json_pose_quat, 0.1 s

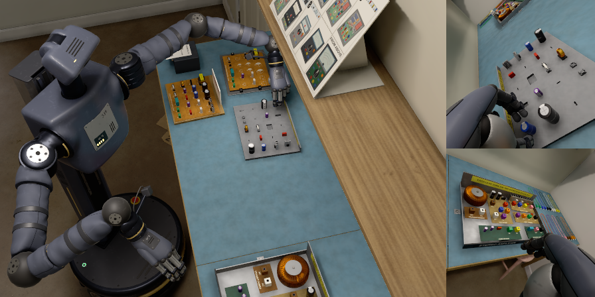R 544 -277 224, 0 0 -100, 100 0 0, 96, tips 15 -12 123, 21 106 124, 4 106 125, -13 107 122, -28 104 102. L 465 592 47, 1 -1 -100, -64 77 -1, 28, tips 15 -25 124, 23 -68 125, 7 -68 126, -10 -40 66, -22 -38 59. Base. Camera 1069 -729 1486, -35 53 -77, 87 50 -6
{"right": {"position": [0.544, -0.277, 0.224], "rotation": [0.000, -0.707, -0.707, 0.000], "gripper": 0.096, "thumb": [0.015, -0.012, 0.123], "index": [0.021, 0.106, 0.124], "middle": [0.004, 0.106, 0.125], "ring": [-0.013, 0.107, 0.122], "little": [-0.028, 0.104, 0.102]}, "left": {"position": [0.465, 0.592, 0.047], "rotation": [0.001, -0.339, 0.941, -0.007], "gripper": 0.028, "thumb": [0.015, -0.025, 0.124], "index": [0.023, -0.068, 0.125], "middle": [0.007, -0.068, 0.126], "ring": [-0.010, -0.040, 0.066], "little": [-0.022, -0.038, 0.059]}, "base": [0.000, 0.000, 0.000]}

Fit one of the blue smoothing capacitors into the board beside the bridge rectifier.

{"left": {"position": [0.466, 0.592, 0.041], "rotation": [0.001, -0.338, 0.941, -0.007], "gripper": 0.027, "thumb": [0.015, -0.028, 0.124], "index": [0.023, -0.066, 0.125], "middle": [0.006, -0.066, 0.126], "little": [-0.021, -0.038, 0.058]}}
